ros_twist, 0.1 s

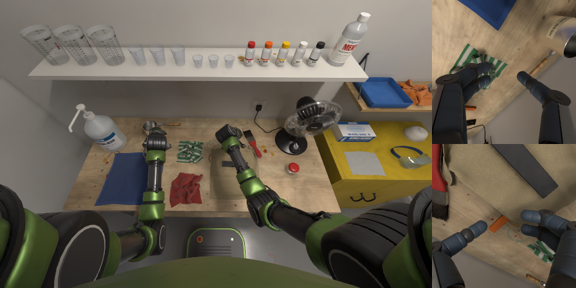R 607 -94 1002, 9 0 -100, -71 70 -6, 47, tips 0 -32 130, 12 31 131, -12 31 130. L 601 285 1061, 34 0 -94, 81 50 30, 40, tips 0 29 145, 12 -28 146, -12 -28 146. Base. Head 0 58. Camera 104 1 1836, 53 0 -85, 0 -100 0

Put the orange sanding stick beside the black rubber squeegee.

right_twist: {linear: {x: 0.000, y: 0.000, z: 0.000}, angular: {x: 0.00, y: 0.00, z: 0.00}}
right_gripper: {position: 0.046}
right_thumb: {thumb_x: 0.000, thumb_y: 0.000, thumb_z: 0.000}
right_index: {index_x: 0.000, index_y: 0.000, index_z: 0.000}
right_middle: {middle_x: 0.000, middle_y: 0.000, middle_z: 0.000}
left_twist: {linear: {x: 0.000, y: 0.000, z: 0.000}, angular: {x: 0.00, y: 0.00, z: 0.00}}
left_gripper: {position: 0.040}
left_thumb: {thumb_x: 0.000, thumb_y: 0.000, thumb_z: 0.000}
left_index: {index_x: 0.000, index_y: 0.000, index_z: 0.000}
left_middle: {middle_x: 0.000, middle_y: 0.000, middle_z: 0.000}
cmd_vel: {linear: {x: 0.030, y: 0.038}, angular: {z: 0.00}}
head: {pan: 0.00, tilt: 0.00}
